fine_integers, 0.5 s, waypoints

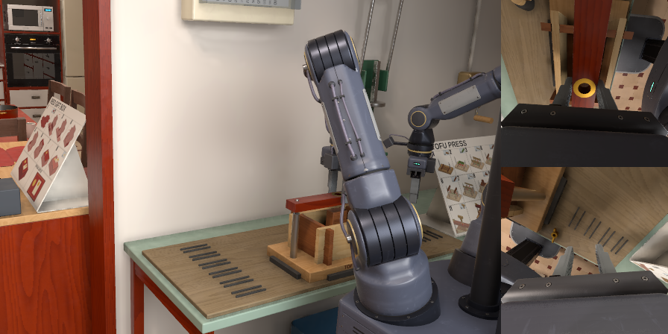R 391 -266 953, 0 1 -100, 60 -80 -1, 38. L 413 -6 983, 0 0 -100, -100 1 0, 40. Base. Camera -591 919 1402, 81 -53 -25, -53 -84 5
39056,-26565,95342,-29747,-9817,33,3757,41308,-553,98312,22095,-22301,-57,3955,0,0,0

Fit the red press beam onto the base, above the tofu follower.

39073,-26569,95332,-29747,-9817,35,3757,41301,-582,97113,22049,-22261,4,5457,-12,-2,1
